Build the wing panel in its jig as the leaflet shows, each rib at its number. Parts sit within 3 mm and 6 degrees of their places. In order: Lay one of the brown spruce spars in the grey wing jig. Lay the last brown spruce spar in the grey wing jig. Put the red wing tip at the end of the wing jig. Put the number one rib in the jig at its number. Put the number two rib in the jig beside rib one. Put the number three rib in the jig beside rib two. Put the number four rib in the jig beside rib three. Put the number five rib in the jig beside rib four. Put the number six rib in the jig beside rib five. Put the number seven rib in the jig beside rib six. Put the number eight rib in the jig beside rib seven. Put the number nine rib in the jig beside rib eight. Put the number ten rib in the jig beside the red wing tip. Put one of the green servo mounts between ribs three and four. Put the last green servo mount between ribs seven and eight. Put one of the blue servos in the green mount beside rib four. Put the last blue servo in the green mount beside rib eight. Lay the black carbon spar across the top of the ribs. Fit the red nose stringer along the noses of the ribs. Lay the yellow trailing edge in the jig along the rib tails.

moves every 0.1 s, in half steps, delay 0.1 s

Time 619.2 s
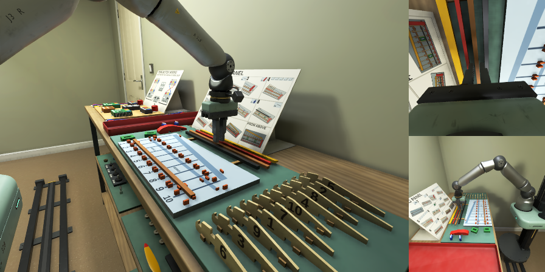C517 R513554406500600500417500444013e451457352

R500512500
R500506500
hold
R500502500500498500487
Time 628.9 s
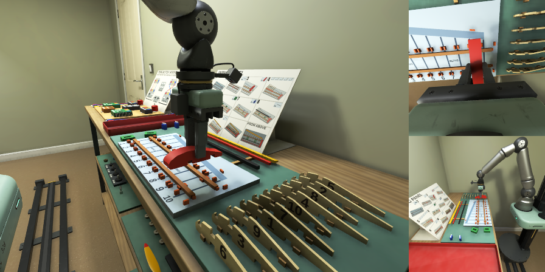C517 R497540341500600500556500417025e431429310

R510534455
R508534472
R504530492
R499520498
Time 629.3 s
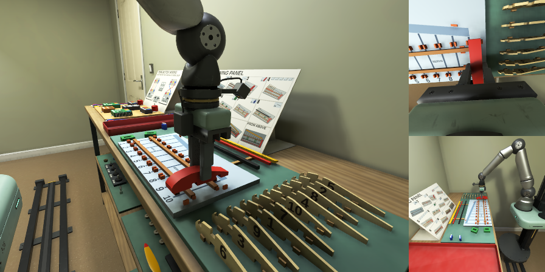C517 R499547335500600500556500417025e435430308

R500510500
hold
hold
R500500500
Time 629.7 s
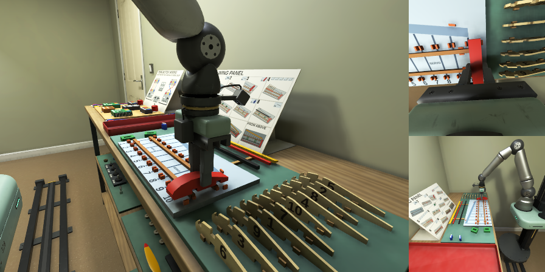C517 R499549335500600500556500417025e436431308

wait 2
R500504500
R500508500
R500510500
R500512500
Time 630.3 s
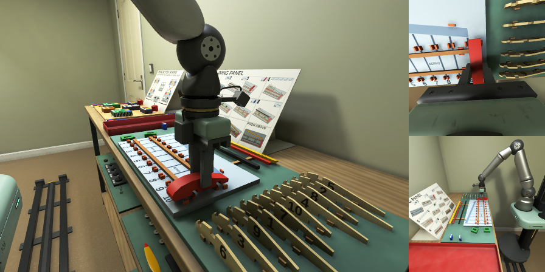C517 R499550335500600500556500417025e437431308

R500514500
R500512500
R500508500
hold
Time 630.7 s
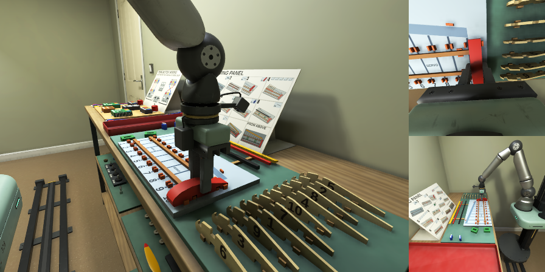C517 R499552335500600500556500417025e438432309

hold
R500500500
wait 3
R500500500500500500511
hold
hold
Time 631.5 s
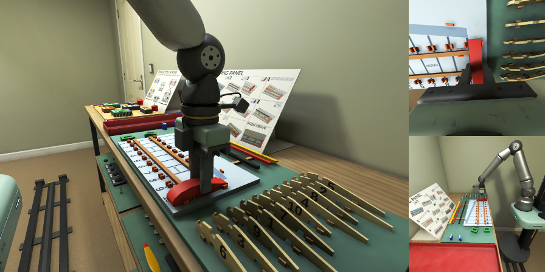C517 R499552335500600500556500417036e438432309

hold
R500494500
R500480500
R503466497500506500500
R513456489500522500500
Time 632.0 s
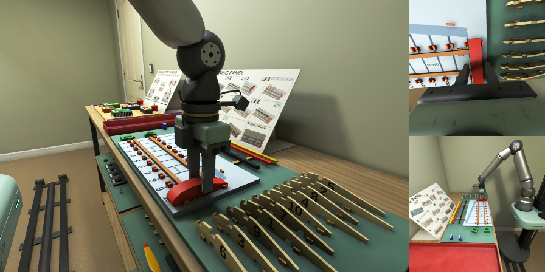C517 R499549335500600500556500417036e436431308

R524458482500538500484
R534472476500552500500
R539488472500562500500
R541498470500566500500
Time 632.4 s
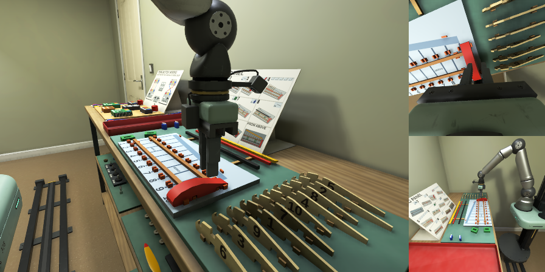C517 R505542331500600500526500403020e436430308

R540498468500566500500
R541500470500564500500
R541500470500564500500
R541502470500566500500
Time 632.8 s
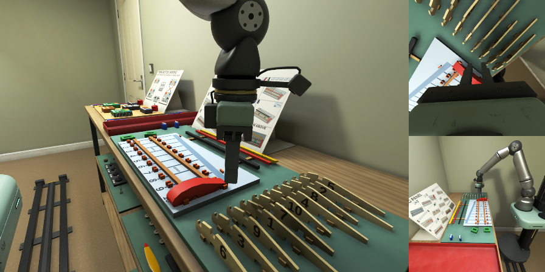C517 R514541324500600500475500403020e441433309

R541502470500564500500
R537506471500560500500
R534508474500554500500
R529512480500546500500
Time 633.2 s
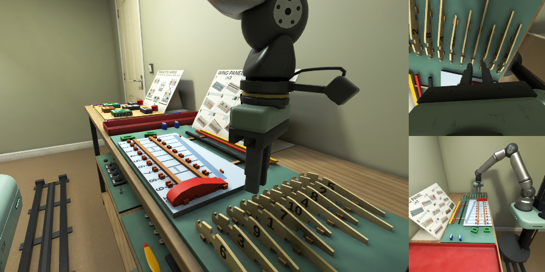C517 R523542317499600500433500426020e447437310

R522518484499536498500
R513522489499520498500
R506520494500508500500
R502514499500504500500
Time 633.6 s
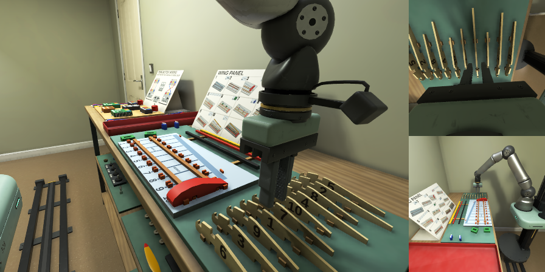C517 R527546314500600500418500443020e451440311

R500506500
hold
hold
R500516500
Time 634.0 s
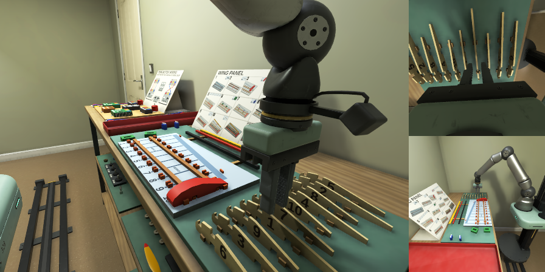C517 R527548314500600500417500444020e451440311

R500530500
R500534500
R500528500
R500518500
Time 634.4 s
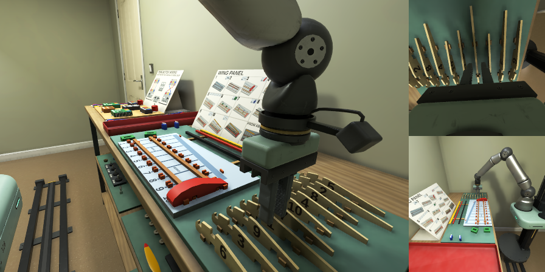C517 R527554314500600500417500444020e454442312

R500508500
R500502500
R500502500500500500480
hold
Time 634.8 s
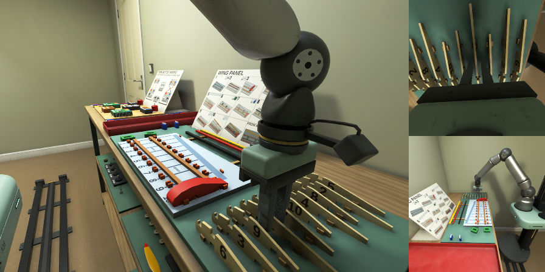C517 R527555314500600500417500444020e455443312

hold
hold
hold
hold
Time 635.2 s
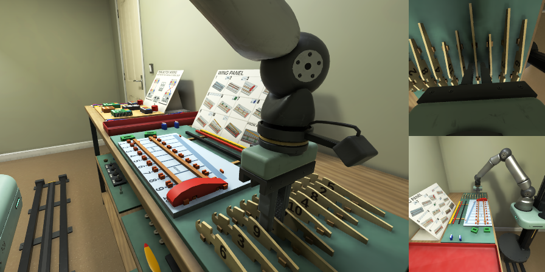C517 R527555314500600500417500444003e455443312

R500496500
R500482500e491492492
R500462500
R497434503500498500500
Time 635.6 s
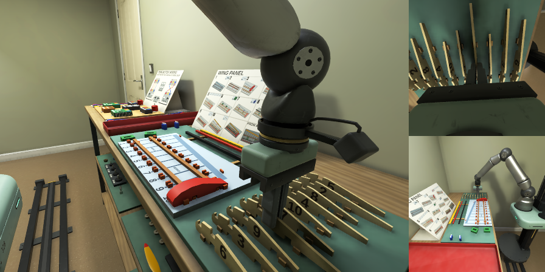C517 R527553314500600500417500444003e453441311

R490416514500494500500
R464428543500480500500
R440452574500466500500
R428472591500460500500
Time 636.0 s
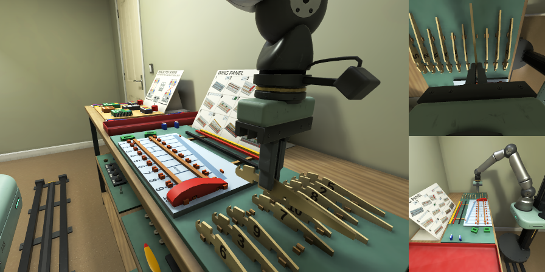C517 R522537321500600500424500435003e441433312

R425488592501458502500
R425496594501458502500
R423498594500458500500
R423500594500458500500
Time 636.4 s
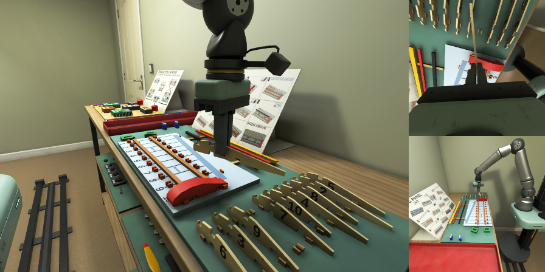C517 R505534342500600500449500414003e430429316

R425500594500458500500
R425500594501458502500
R423500592501456502500
R425502592500456500500
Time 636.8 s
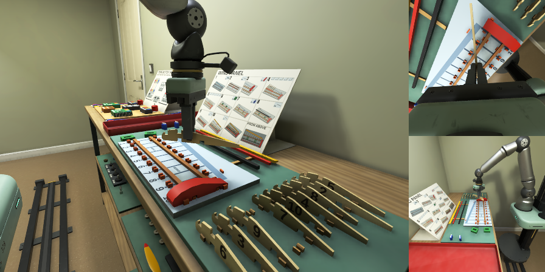C517 R488534363500600500480500402003e424427320

R423500594500458500500
R423500594501458502500
R425500594501458502500
R425502594500458500500e505508528
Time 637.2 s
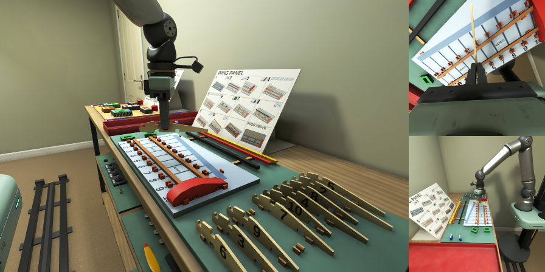C517 R471534384500600500513500401003e422428326

R427504591500458500500
R436506580502464499500
R444510569502470499500
R453516557501474502500
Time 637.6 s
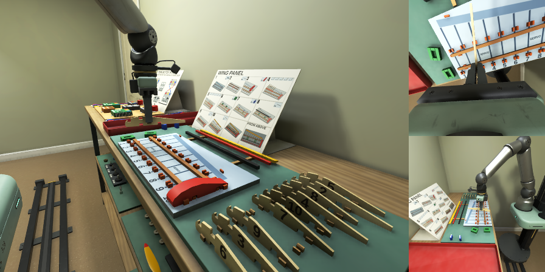C517 R455535403501600500542500409003e423430333

R463524548501478502500
R471536535500484500500
R482546523500490500500
R491544511502494499500
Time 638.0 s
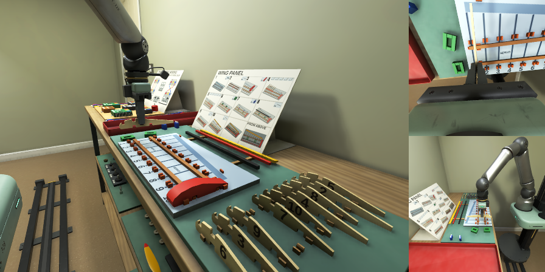C517 R447542412500600500555500417003e427434341

R499534503502498499500
R500520500
R500510500
hold
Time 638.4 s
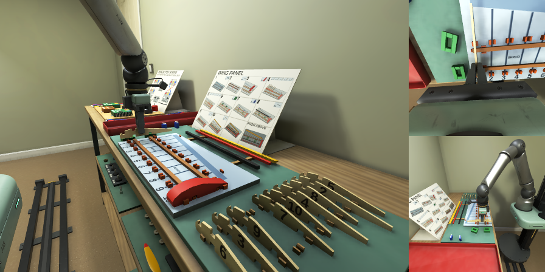C517 R447549413500600500556500417003e428436343

hold
R500500500
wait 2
R500504500
R500508500
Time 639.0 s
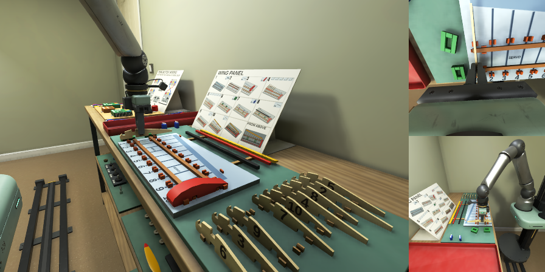C517 R447549413500600500556500417003e428436343

R501512502
R500512500
R502514499
R500514500
